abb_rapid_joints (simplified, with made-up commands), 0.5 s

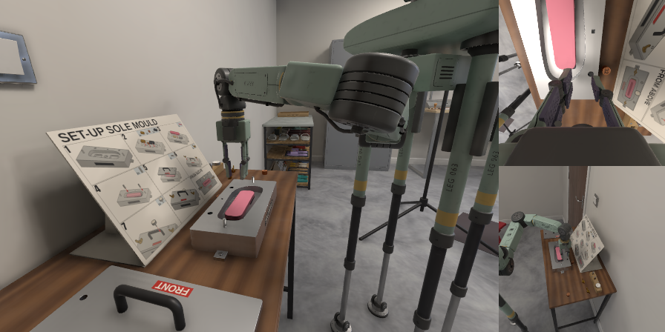R joints -36 104 77 117 72 96 47, 605 -170 905, 0 0 -100, 77 -64 0, 33. Torso joints 595. Base. Camera 826 409 1109, -40 -87 -29, -90 43 -4
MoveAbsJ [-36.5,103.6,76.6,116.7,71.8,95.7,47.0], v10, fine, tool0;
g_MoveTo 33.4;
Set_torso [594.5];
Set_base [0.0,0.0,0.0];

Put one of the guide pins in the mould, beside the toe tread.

MoveAbsJ [-12.4,106.8,82.0,102.3,71.8,93.9,37.9], v300, fine, tool0;
g_MoveTo 22.6;
Set_base [-0.1,-0.1,0.0];
